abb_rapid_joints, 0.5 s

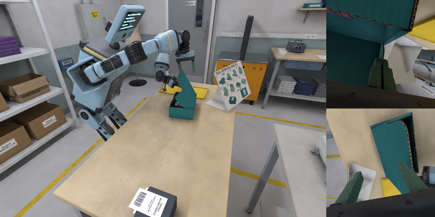R joints 142 6 -99 60 -75 90 -33, 616 -31 307, 20 0 -98, -98 7 -20, 72. L joints 139 20 -137 121 -165 77 133, 586 121 130, 93 -2 -36, 1 100 -1, 2. Torso joints 394. Base. Camera 705 -1071 650, -20 83 -51, 97 22 -2
T_ROB_R: MoveAbsJ [142.3,6.2,-98.8,59.9,-74.9,90.2,-33.0], vmax, fine, tool0;
T_ROB_R: g_MoveTo 72.2;
T_ROB_L: MoveAbsJ [138.7,20.1,-137.4,120.6,-164.7,76.6,132.9], vmax, fine, tool0;
T_ROB_L: g_MoveTo 2.0;
Set_torso [394.2];
Set_base [0.0,0.0,0.0];

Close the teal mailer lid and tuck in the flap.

T_ROB_R: MoveAbsJ [139.8,6.9,-99.4,68.0,-76.3,87.2,-29.3], vmax, fine, tool0;
T_ROB_L: MoveAbsJ [138.6,20.2,-137.3,120.3,-163.8,75.7,132.7], vmax, fine, tool0;
T_ROB_L: g_MoveTo 0.0;
Set_base [0.2,0.0,0.0];
